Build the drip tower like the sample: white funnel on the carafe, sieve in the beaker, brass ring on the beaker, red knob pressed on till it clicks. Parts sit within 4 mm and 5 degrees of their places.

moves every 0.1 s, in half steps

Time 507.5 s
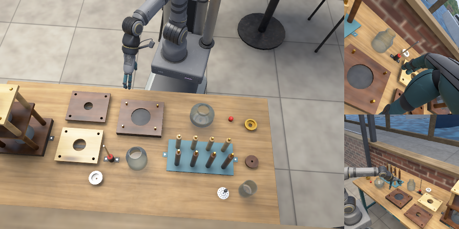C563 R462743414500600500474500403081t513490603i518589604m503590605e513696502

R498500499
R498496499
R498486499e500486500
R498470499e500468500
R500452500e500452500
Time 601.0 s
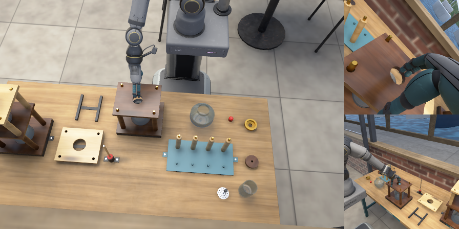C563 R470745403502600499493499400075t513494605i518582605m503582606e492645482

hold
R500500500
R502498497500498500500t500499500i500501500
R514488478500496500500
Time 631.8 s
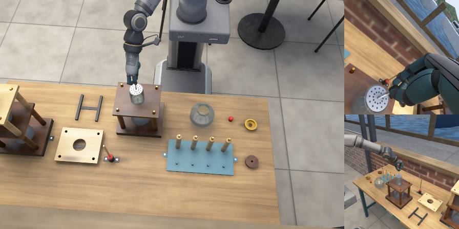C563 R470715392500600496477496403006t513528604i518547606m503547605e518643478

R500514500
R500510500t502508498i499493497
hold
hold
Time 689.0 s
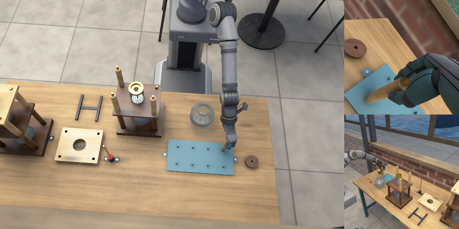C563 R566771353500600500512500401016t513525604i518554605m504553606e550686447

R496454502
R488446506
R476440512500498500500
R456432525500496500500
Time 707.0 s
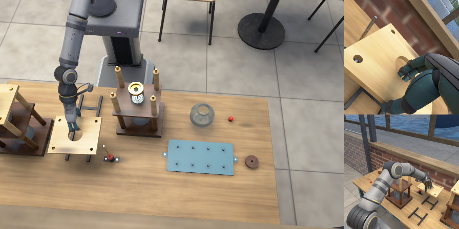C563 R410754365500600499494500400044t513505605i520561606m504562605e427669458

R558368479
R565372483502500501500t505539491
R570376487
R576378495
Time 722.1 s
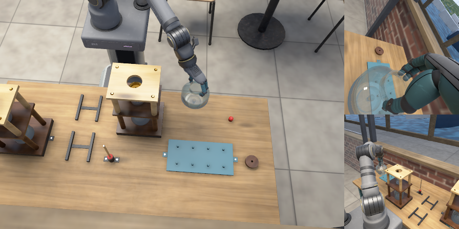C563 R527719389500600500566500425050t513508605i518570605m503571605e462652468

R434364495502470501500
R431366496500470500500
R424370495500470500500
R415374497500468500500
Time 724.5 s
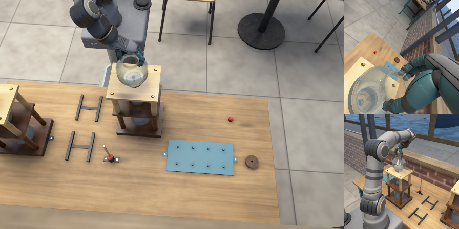C563 R468686393499600501597501476050t512508605i518570605m503571605e433639473

R498514499
R500514500
R499512502
R499512502
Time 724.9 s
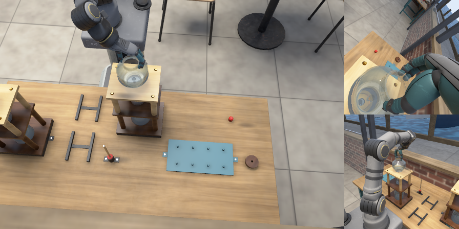C563 R469689393499600501597501476050t512508605i518570605m503571605e433639473

R497512500
R498512499
R498512499
R498512499
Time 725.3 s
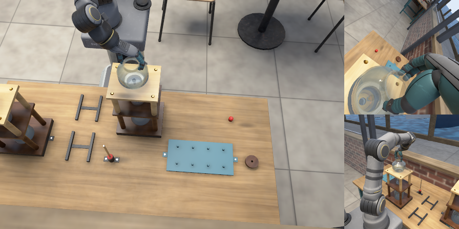C563 R469691393499600501597501476050t512508605i518570605m503571605e433639473

R497510500
R497506500
hold
R498498499
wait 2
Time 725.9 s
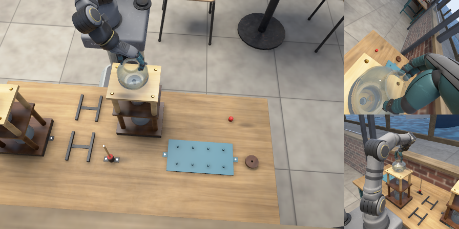C563 R468692393499600501597501476050t512508605i518570605m503571605e433639473

Rt503531493
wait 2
Rt503528494i499481497m501490498
R497502500t501513499i499491500m500495500
Rt499500500i500501500m500501500
Rt500499500
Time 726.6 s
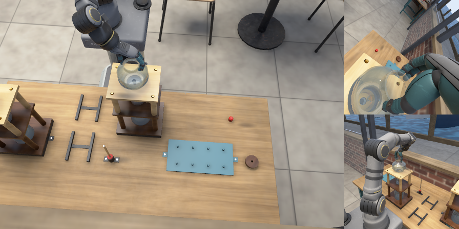C563 R468692393499600501597501476052t513507605i518571605m503571606e433639473

Rt500499500i500501500m500502500
R498498499t500498500i500502500m500502500
R500486500t500497500i500504500m500504500
R500472500t500491500i500509500m500509500
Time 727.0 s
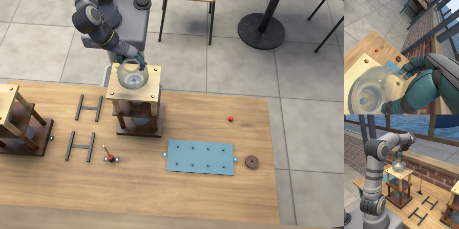C563 R468691393499600501597501476059t513504605i518575605m503575605e433639473

R500456500t500493500i500507500m500507500
R498450499i500503500m500503500
R497462500
Rt500501500
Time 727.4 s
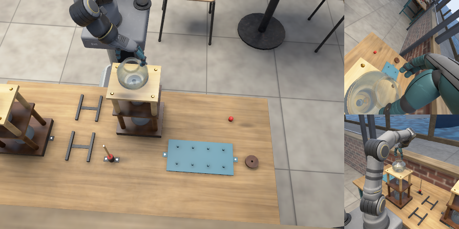C563 R469684393499600501597501477070t512497605i518580605m503580605e433639473

R498492499
hold
hold
hold
R488498469500506500500t500505500i500495500m501495500
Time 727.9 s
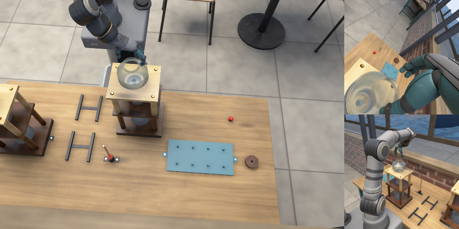C563 R469684393499600501597501476069t512499605i518580605m503580606e433639473

R476500435500514500500t500510500i500489500m501489500
R459520407500520500500t500511500i500489500m500488500
R449546397500522500500t500510500i500489500m500488500
R443570403500522500500t500510500i500488500m500488500
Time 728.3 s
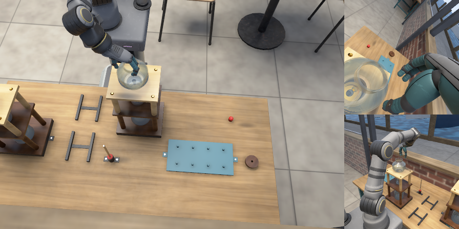C563 R464686381499600501595501468046t513510605i518568606m503568606e434643464

R440586410500522500500t500510500i500488500m500487500
R438596419498520499500t500510500i500494500m500494500
R437604423497520500500t500506500i500496500m500497500
R439606427497520500500t500503499i500495499m500497499
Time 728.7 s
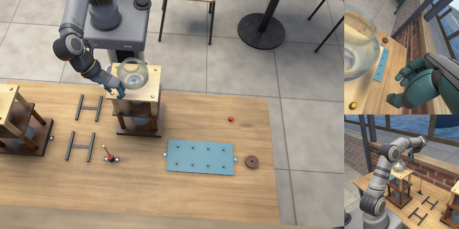C563 R454701367500600501590501457024t513520605i518558606m504557606e433650453

R441610431499520502500t500502500i500497500
R445610434500520500500t500502499m500499499
R446612435498520499500t500506499i500497499m500499500
R449614437498522499500t500501500i500499500m500500501
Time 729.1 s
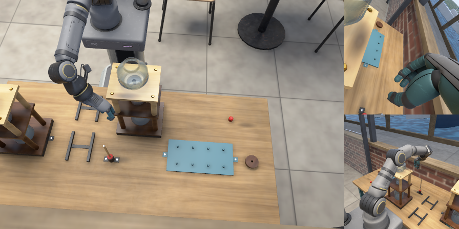C563 R445719356500600501585501448018t513524604i518554605m504555605e430659443

R454616438497522500500t500503499i500497499m500499500e489574447
R462616444499522502500t500499500i500502500m500500501
R471610448499522502500t500499501m500500499
R483598460498520499500m500501500
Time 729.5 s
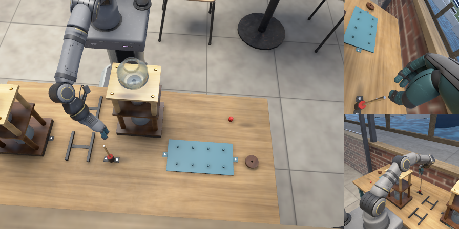C563 R439738346499600501578501438017t513525604i518554605m504555605e428672435

R493580470498518499500
R499552482498512499500
hold
hold
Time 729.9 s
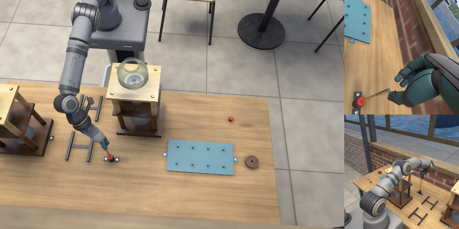C563 R438748342500600501573500432019t513524605i518555605m504555605e428679432

Rm500499500
hold
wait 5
R500518500
R500534500499500502500
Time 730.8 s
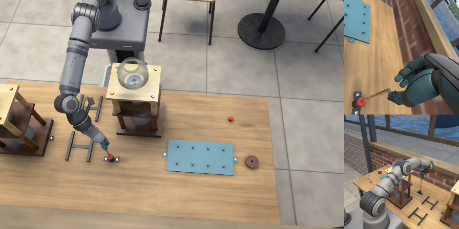C563 R438749342500600500573500431018t513524605i518555605m504554605e428679432

R500548500
R500546500
R500542500
R499534502
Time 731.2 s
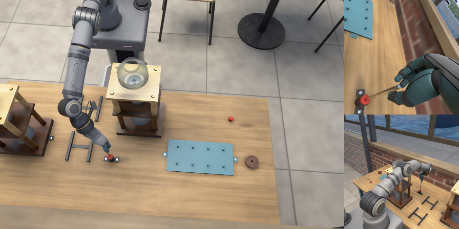C563 R438756342499600500573501431018t513524605i518555605m504554605e428682431

R499522502
hold
hold
hold
Rt500503500i500498500m500498500
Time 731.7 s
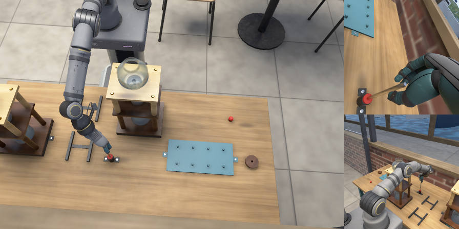C563 R438759342499600500573501431018t513524605i518555605m504554605e427683430

Ri501498500
Rt500503500
Rt500504500i500498500m500498500
Rt500504500
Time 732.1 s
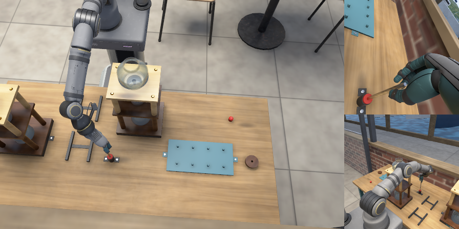C563 R438759342499600500573501431012t513528605i518552605m504552605e427683430

Rt500504499i500498500m500498500
Rt501505499i500498500m500498500
Rt501505499i500498500m500498500
Rm500498500
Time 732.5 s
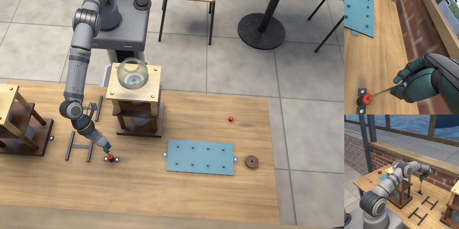C563 R438759342499600500573501431004t514533604i518550605m504550605e427683430

Ri500498500m500497500
Rt500502500
Rt500503500i500498500m500497499
Rt499504499m500497499
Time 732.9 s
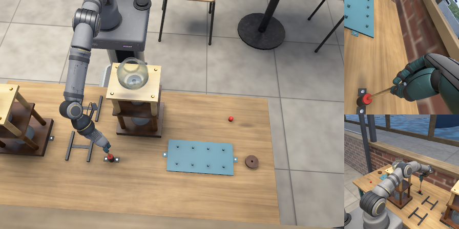C563 R438759342499600500573501431001t514534604i518548605m503548606e427683430

Rt499504499i499498500
R498500499t498503499
Rt498501499
Rt498500500i500498500
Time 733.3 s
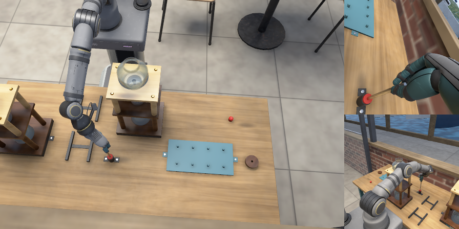C563 R438759342499600500573501431001t513534604i518547605m503548606e427684430

hold
R500492500
R499478502
R499464502
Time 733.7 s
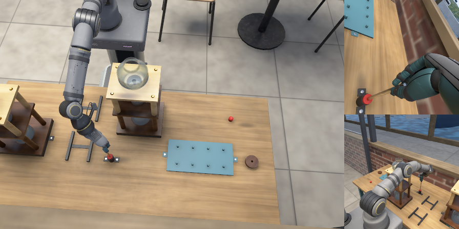C563 R438758342499600500573501431001t512533605i518546605m503547605e427683430

R497456500i500497499
R497454500t499501499i500496498
R498452499
R499444502t499501499i499496498
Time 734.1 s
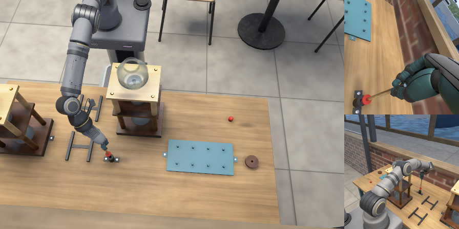C563 R438750342499600500573501431001t512532605i518543604m503547605e428680431

R500434503t499503498
R500416507t500506498i499498500
R500396513500498500500
R500376520e510442530
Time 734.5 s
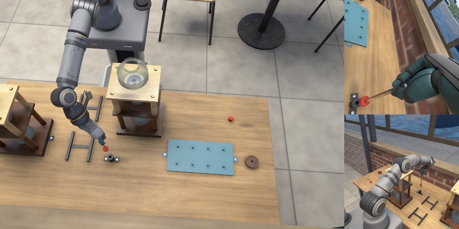C563 R438737343499600500573500432000t511533604i517543604m503548606e428673434

R504366528501496498500e511438536
R507362538501494498500e512434541
R511362543e509434544
R514364548500494500500e509436549
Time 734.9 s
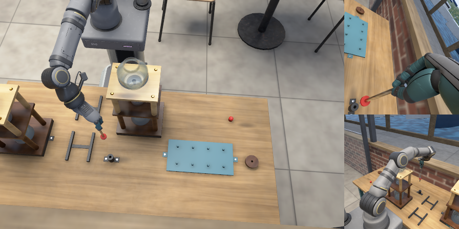C563 R439715349500600500575500434000t511533604i517543604m503548606e430663440

R519364552500494500500e509442552
R524366555500494500500
R528368556500494500500
R529370559500494500500
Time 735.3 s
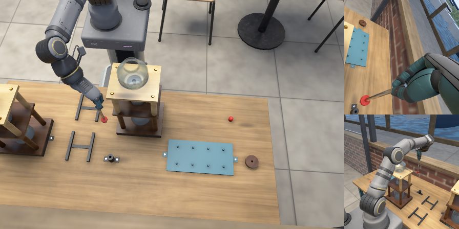C563 R444693358500600499577500436000t511533604i517543604m503548606e431654449

R530372560501494498500
R532372561
R532372561501494498500
R533374562
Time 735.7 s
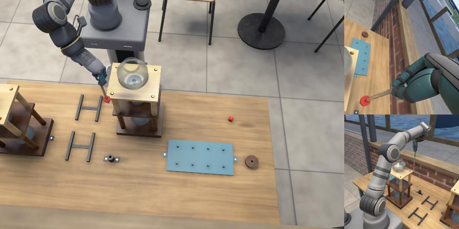C563 R449673367500600500579500438000t511533604i517543604m503548606e432648456

R534376565500494500500
R539380569500494500500
R543384572502494501500
R551398575501494498500
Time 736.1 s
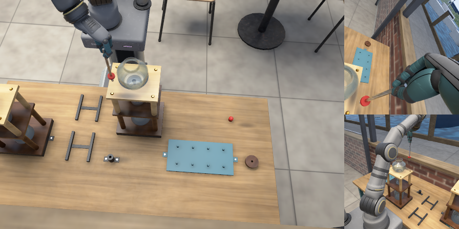C563 R455653379500600499581500441000t511533604i517543604m503548606e432646459

R560420580501492498500
R563450577
R560482570500494500500
R546502552
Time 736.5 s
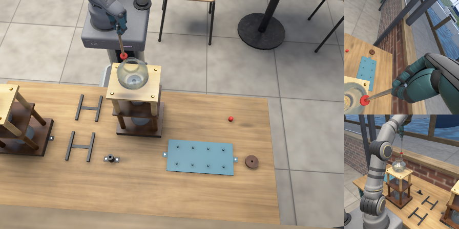C563 R466646391500600500583500444000t511533604i517543604m503548606e434642466

R526508529500496500500
hold
R500502500
hold
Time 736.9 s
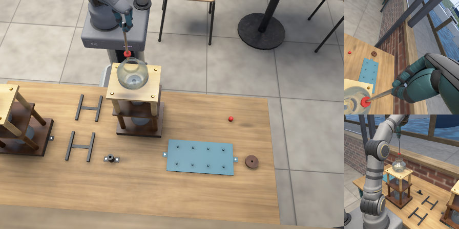C563 R468647393500600500583499445000t511533604i517543604m503548606e434640471

hold
hold
hold
hold
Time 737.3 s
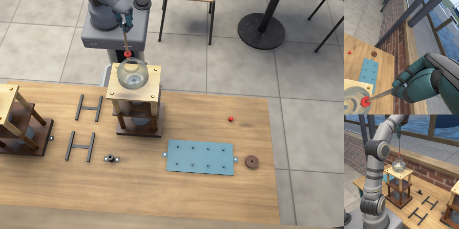C563 R468647393500600500583499445000t511533604i517543604m503548606e434640471

hold
hold
R500514500498500496500
R502530501496500492500
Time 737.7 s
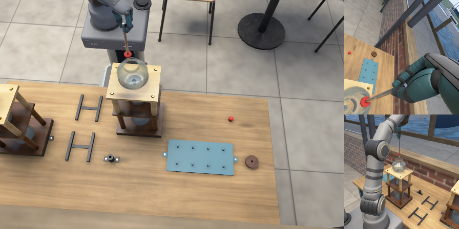C563 R468648393501600499583499445000t511533604i517543604m503548606e434640472

R500552503496500492500
R500564503496500495500
R499576502
R498580499
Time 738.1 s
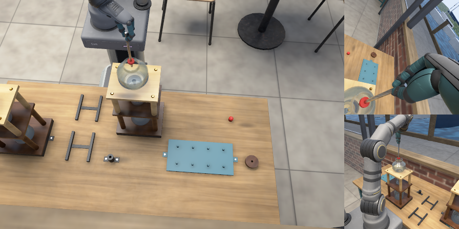C563 R469658393504600497583495445000t511533604i517543604m503548606e431638479

R497580500
R497574500
R499564502
R498550499
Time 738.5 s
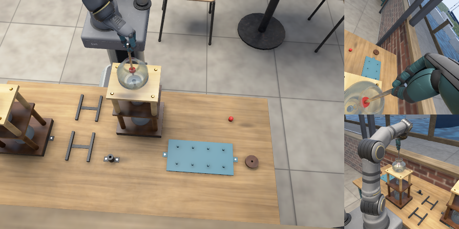C563 R469670393504600497583495445000t511533604i517543604m503548606e430637482

R498532499
R498516499
hold
hold
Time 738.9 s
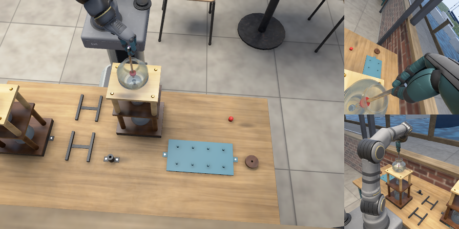C563 R469673393504600497583495445000t511533604i517543604m503548606e429637483

hold
R498502499
R498506499498500499500
R498510499496500499500
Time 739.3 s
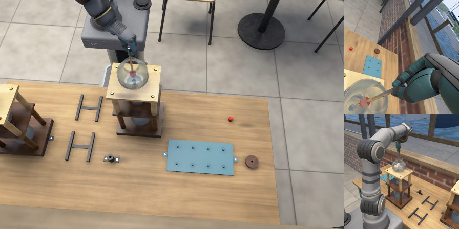C563 R469674393504600497583495445000t511533604i517543604m503548606e429637483

R500512500
R500514500
R498514499
R498516499
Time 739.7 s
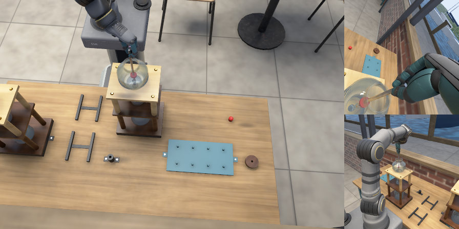C563 R469676393504600495583494445000t511533604i517543604m503548606e429637484

R498514499
R497514500
R497514500
R498514499
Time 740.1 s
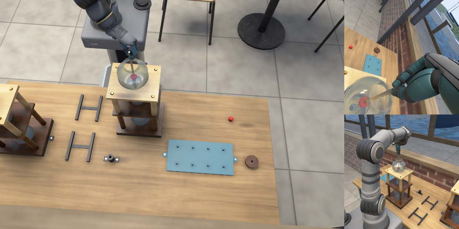C563 R469679393504600495583494445000t511533604i517543604m503548606e429636484

R498514499
R498516499
R498516499
R498514499
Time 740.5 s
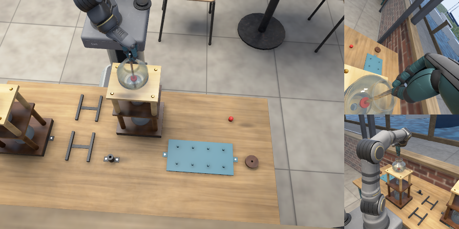C563 R469681393504600495583494445000t511533604i517543604m503548606e429636484

R498514499
R497514500
R497514500
R498512499
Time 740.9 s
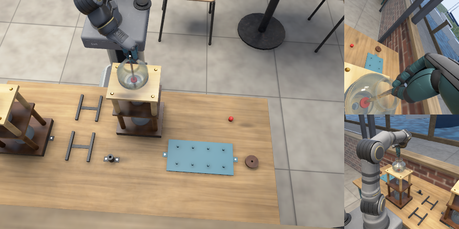C563 R469684393504600495583494445000t511533604i517543604m503548606e429636484

R498508499
hold
Rt501503500i501502500
Rt501502500
hold
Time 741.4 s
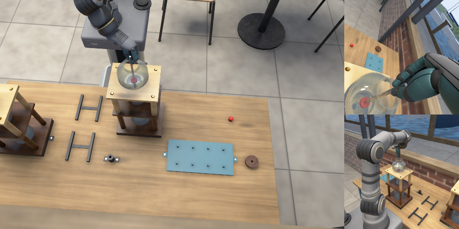C563 R469684393504600495583494445000t511533604i518544604m503548606e429636484

Rt501503499
Rt500501500m500499500
Rt499500500i500499500m500501500
Rt499498500i500501500
Rt500498500i500502500m500502500
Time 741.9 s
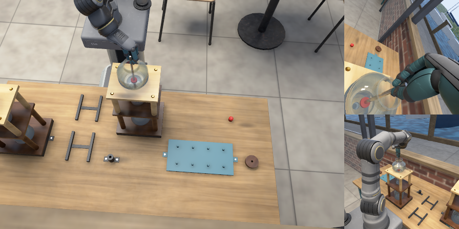C563 R469685393504600495583494445002t511532605i518545604m503549606e429636484

Rt500497500i500503500m500503500
Rt500495500i500505500m500505500
Rt501495500i500505501
Ri500505501m500502500
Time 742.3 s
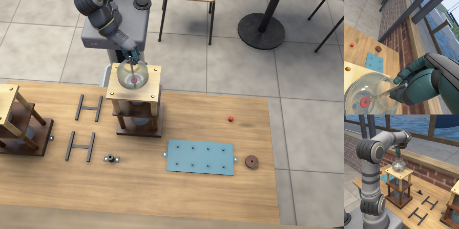C563 R469685393504600495583494445012t512527605i518550605m503553606e429636484

hold
Ri500502500
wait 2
R498474499t500499500i500502500m500501499
R498450496t500493500i500507500m500506499
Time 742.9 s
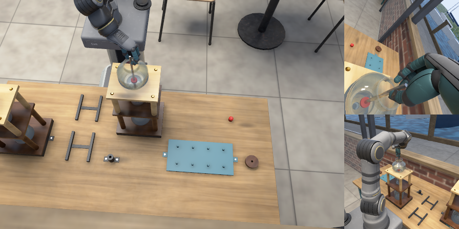C563 R469684393504600495583494445015t512526605i518553605m503554605e429636484

R501428486500504500500t500488500i500512500m500512500
R503428470500508500500t501484500i500516500m500516500
R509454437500518500500t501482500i500518500m500517500
R517486408502528501500t500481500i500518500m500518500
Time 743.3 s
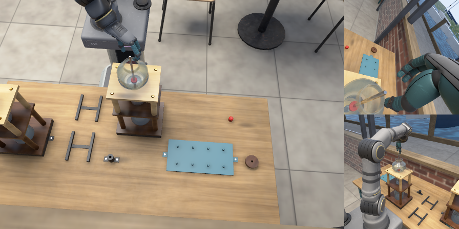C563 R469673389504600495581494442047t513510605i518570605m503570605e431637481

R521516391502532501500t500486500i500513500m500513500e549530417
R520530396502530501500
R517526428500520500500
hold
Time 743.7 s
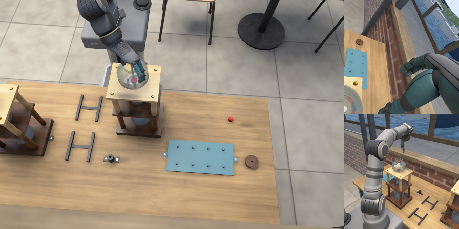C563 R473676373502600496571496429074t513496605i518583605m503583605e438642468

R500504487
hold
hold
hold
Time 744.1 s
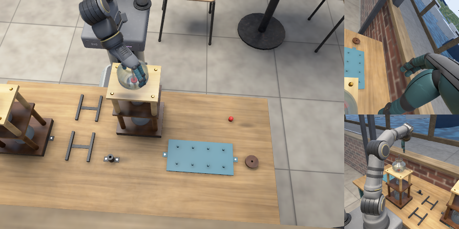C563 R473677372503600496570495428074t513496605i518583605m503583605e438643467

B500502500
B500507500
B500516500
B500525500
